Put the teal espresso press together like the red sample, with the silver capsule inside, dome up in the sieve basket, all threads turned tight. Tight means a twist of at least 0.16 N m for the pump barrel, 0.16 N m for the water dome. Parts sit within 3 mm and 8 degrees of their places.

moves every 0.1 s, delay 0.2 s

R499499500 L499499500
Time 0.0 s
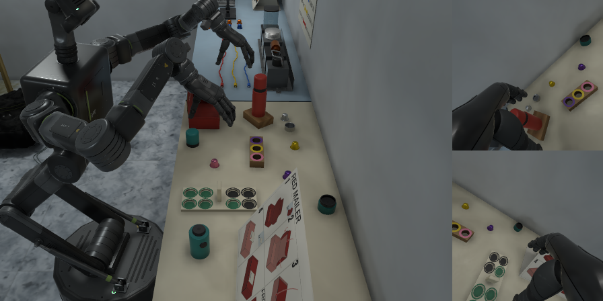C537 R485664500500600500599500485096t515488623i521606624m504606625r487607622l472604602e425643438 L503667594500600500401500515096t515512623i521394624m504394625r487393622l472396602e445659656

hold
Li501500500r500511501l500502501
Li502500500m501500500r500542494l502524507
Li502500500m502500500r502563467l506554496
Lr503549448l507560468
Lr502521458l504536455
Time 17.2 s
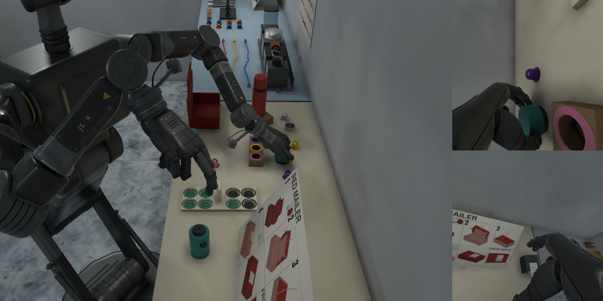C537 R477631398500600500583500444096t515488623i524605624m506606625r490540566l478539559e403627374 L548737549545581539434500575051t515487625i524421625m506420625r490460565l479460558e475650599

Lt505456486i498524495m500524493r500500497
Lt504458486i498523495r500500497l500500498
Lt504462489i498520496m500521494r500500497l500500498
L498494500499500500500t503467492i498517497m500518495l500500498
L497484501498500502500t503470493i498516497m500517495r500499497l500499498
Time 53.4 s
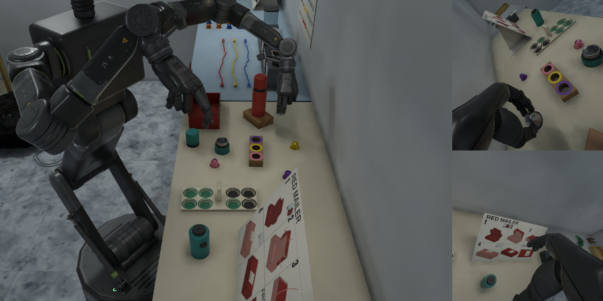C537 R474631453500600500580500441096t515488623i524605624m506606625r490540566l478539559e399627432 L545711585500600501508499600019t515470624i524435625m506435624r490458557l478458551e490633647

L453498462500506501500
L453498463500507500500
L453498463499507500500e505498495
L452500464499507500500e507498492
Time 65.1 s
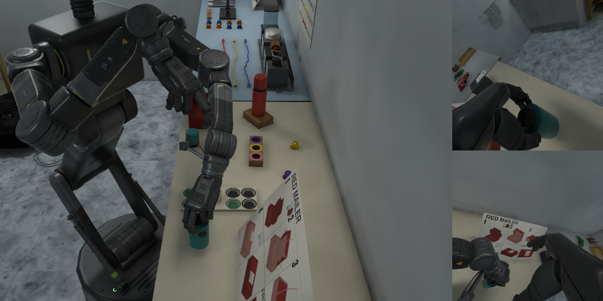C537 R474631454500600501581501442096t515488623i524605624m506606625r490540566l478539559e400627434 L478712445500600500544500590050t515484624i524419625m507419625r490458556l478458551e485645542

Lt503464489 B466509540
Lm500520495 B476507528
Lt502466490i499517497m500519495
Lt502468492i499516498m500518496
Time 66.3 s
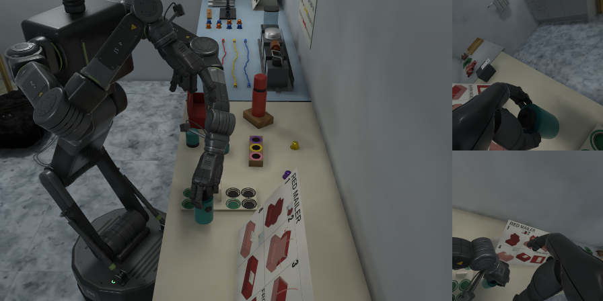C537 R475630475500600500587500451096t515488623i524605624m506606625r490540566l478539559e404627445 L480711466500600500534500594050t515484624i524420625m507419625r490457556l478458551e477645562

L500498502t502470492i498514498
L500492512t503469492m499517496
R498498504t500502500i500496501m500498500 L502485524500501500500t503468492i499515498
R501506510501498499500t500507501i500490501m500493500e496500497 L504478536500502500500t503467491m500518495
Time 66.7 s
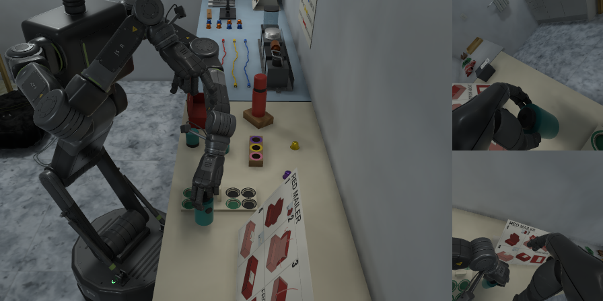C537 R475631474500600500587501451096t515488623i524605624m506606625r490540566l478539559e404627445 L480710467500600500534500594050t515484624i523420625m506419625r490457556l478458551e478644564

R504517517504495498500t500512501i500487501m500488500 L505474545500503500500
R505528524507493497500t500507501i500495500m500488500e488507492 L507474551500503500500
R506538529509491497500t500505500i500496500m500495500e489516493 L507476554500503501500
R507540533510489496500i500499500 L506479555500503501500t502468492m500517496
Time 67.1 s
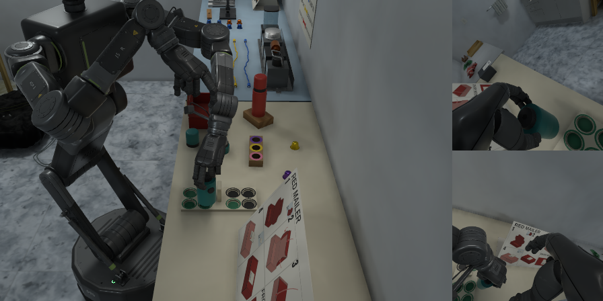C537 R477638480502600506590501456080t515498624i524593626m506595625r490540566l478539559e401629444 L482701484501600500537500593050t515484624i524420625m506419625r490457556l478458551e489636581

R508543535511489496500t500515501i500493501m500494500r500500498l501501499 L506483557501503501500
R508542535511489496500t500502500i500501500m500499500r499500500l501500500 L507488558501503500500
R508543535511489496500t500513500i500494500m500493500r500500499l500500499 L507493559500503500500t502470492i498514498
R508543535511489496500t500495499i500502499m500501500r500500501l500500501 L507497560500503501500
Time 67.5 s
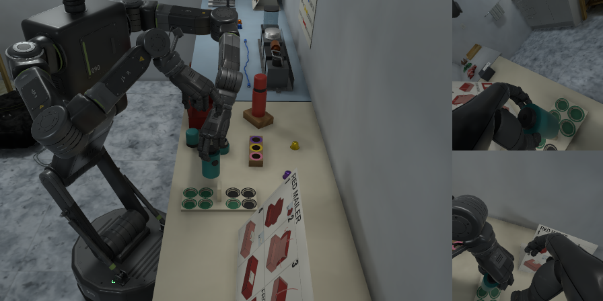C537 R480655494505598521596501471067t515507625i524589626m506590625r490540565l479539559e400641444 L485694506501600499541500591050t515484624i524420625m507419625r490457556l478458551e494632604

R508542535511489497500 L507500558501503501500
R508544535511489498500 L507503558501503500500
R509544534511489499500t500497500e501531513 L506506558501503500500
R509543533511489499500m500501500e502529514 L506509558501503501500
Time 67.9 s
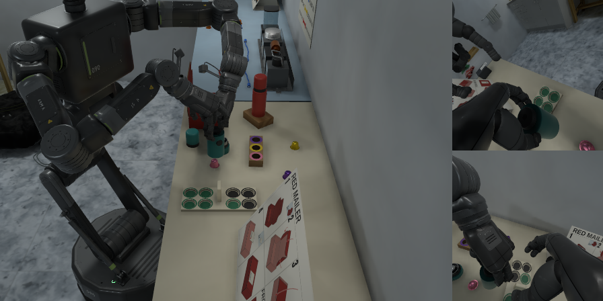C537 R484673510504593536599501487072t515503624i524591625m506591625r490540566l479539560e400656448 L488695531501600499544500590050t515484624i524420625m507419625r490457556l478458551e493632627

R509544533511489499500e502530517 L506511557501503501500
R509543534511489499500e503529521 L507513555500503500500
R509544534511489499500e504527523 L506514551500503500500
R509544533512489500500 L504517537t503471493m499516496
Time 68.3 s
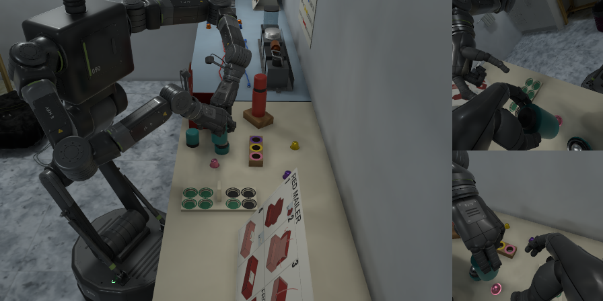C537 R488692524497586551600501503074t515502624i524591625m506591625r490540566l479539560e401668455 L491699554500600499548501588050t515484624i524420625m507419625r490457556l478458551e485634647

R509544533511489501500 L501520520
R509543532511490502500 L500517506
R509544533511490502500 L499511501
R509543533511490502500 L499504499t501470492m500516496
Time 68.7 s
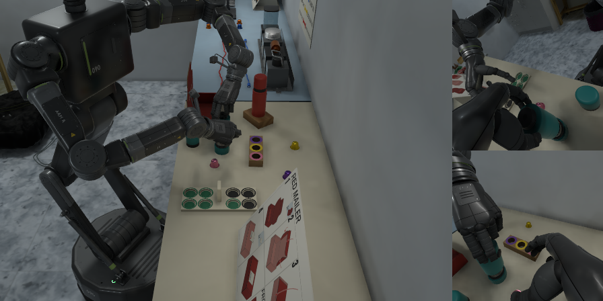C537 R492710539487577563598501519074t515502624i524591625m506591625r490540566l479539560e405678467 L493707565500600499549501587050t516484624i523420625m506419625r490457556l478458551e481637653

R509540532510490502500
R507533527508492501500 L498499500
R504525520506494501500
R502513510503496500500e511497518
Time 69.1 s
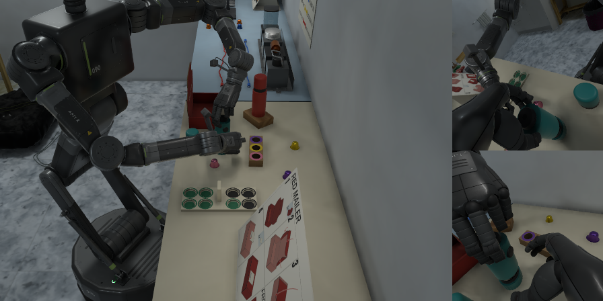C537 R496726553475566571594501533074t515502624i524591625m506591625r490540566l479539560e412684486 L493709565500600500549500587050t515484624i523420625m506419625r490457556l478458551e482637653

R500504503
hold
hold
hold
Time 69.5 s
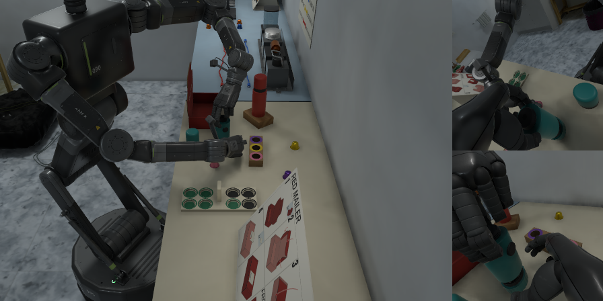C537 R496730555472564571593500537074t515502624i524591625m506591625r490540566l479539560e414684491 L493709565500600500549500587050t515484624i523420625m506419625r490457556l478458551e482637653

L499498500
hold
R498498500 L498498498
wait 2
R498499499
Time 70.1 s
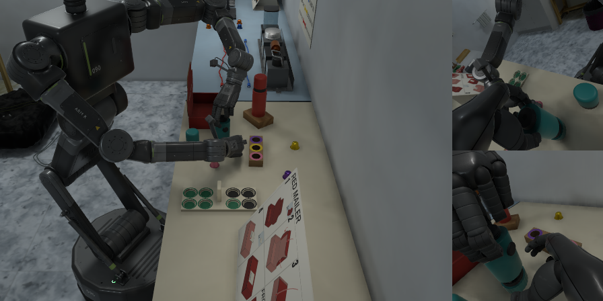C537 R496730556472564571593500536074t515502624i524591625m506591625r490540566l479539560e414684491 L493709565500600500549500587050t515484624i523420625m506419625r490457556l478458551e482637653

hold
hold
R496503503e501499500
R494508508t500502500i500498500m500498500e501499501
R493513512500501500500t500506501i500496501m500497500r500500499l500500499e501500503
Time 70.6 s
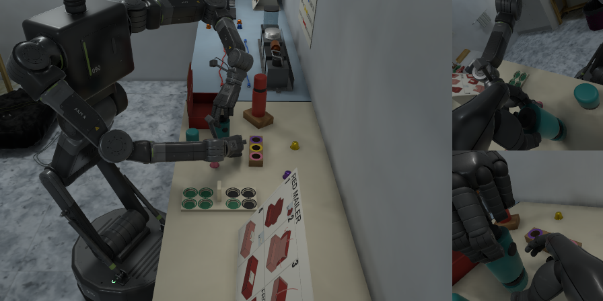C537 R496730556472564571593500536074t515502624i524591625m506591625r490540566l479539560e414684490 L493709565500600500549500587050t515484624i523420625m506419625r490457556l478458551e482637653

R493515514t500502500i500499500m500498500r500501500l501500500e501501506
R493514513r500501500e502500506
R494511510t500500499i500499500m500497500r500500501e503499505
R496507506t500506500i500493500m500492500e503498504
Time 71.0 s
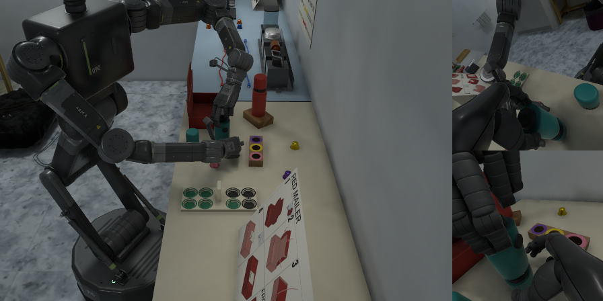C537 R493736561473564571593500536068t515506625i524589626m506589625r490540566l479539559e414684492 L493709565500600500549500587050t515484624i523420625m506419625r490457556l478458551e482637653

R497503503t500512500i500488500m500488500e503499502
Rt500512500i500489500m500489500
Rt500502500i500501500m500500499r500500499
R498499500t501519498i499494500m500494498r500500497l500500498
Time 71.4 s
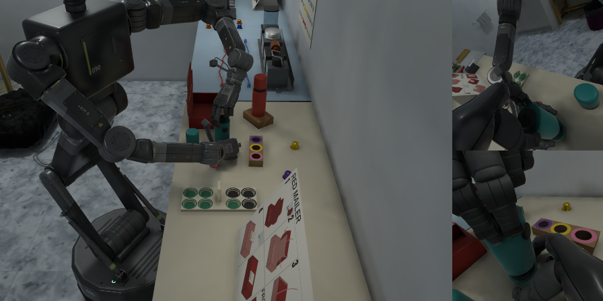C537 R492739563473564572593500536054t515512625i524581626m506580626r490540567l479539560e415684492 L493709565500600500549500587050t515484624i523420625m506419625r490457556l478458551e482637653

Rt503535492i498485498m500486496l500500497
Rt503541488i498480497m500481495r500500497
Ri498480496m500480494r500500497l501500497
Rt504543486i498474495m499475493r500500497
